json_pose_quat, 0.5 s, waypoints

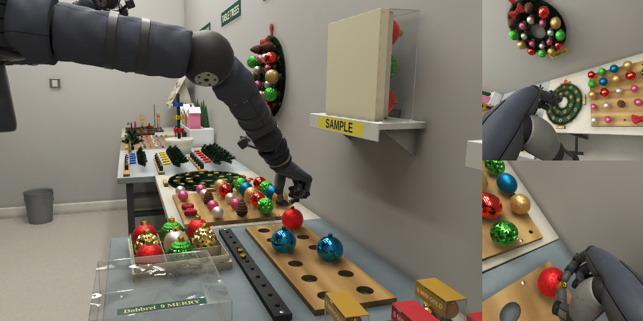R 706 -283 63, -1 0 -100, 100 -2 -1, 3, tips 17 33 106, 18 59 108, 6 44 68, -10 41 61, -22 40 55. L 559 170 427, 0 0 -100, -100 0 0, 96, tips 15 12 123, 21 -106 124, 4 -106 125, -13 -107 122, -28 -104 102. Base. Camera -111 -965 377, 68 72 -18, 73 -69 0
{"right": {"position": [0.706, -0.283, 0.063], "rotation": [0.004, -0.715, -0.699, 0.003], "gripper": 0.003, "thumb": [0.017, 0.033, 0.106], "index": [0.018, 0.059, 0.108], "middle": [0.006, 0.044, 0.068], "ring": [-0.010, 0.041, 0.061], "little": [-0.022, 0.040, 0.055]}, "left": {"position": [0.559, 0.170, 0.427], "rotation": [0.001, 0.707, -0.707, -0.001], "gripper": 0.096, "thumb": [0.015, 0.012, 0.123], "index": [0.021, -0.106, 0.124], "middle": [0.004, -0.106, 0.125], "ring": [-0.013, -0.107, 0.122], "little": [-0.028, -0.104, 0.102]}, "base": [0.000, 0.000, 0.000]}

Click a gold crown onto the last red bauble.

{"right": {"position": [0.723, -0.282, 0.061], "rotation": [0.002, -0.718, -0.697, 0.002], "gripper": 0.001, "thumb": [0.017, 0.035, 0.106], "index": [0.018, 0.056, 0.107], "middle": [0.006, 0.044, 0.069], "ring": [-0.010, 0.041, 0.062], "little": [-0.021, 0.040, 0.055]}, "left": {"position": [0.558, 0.170, 0.427], "rotation": [0.005, 0.709, -0.706, 0.000]}, "base": [0.000, 0.000, 0.001]}
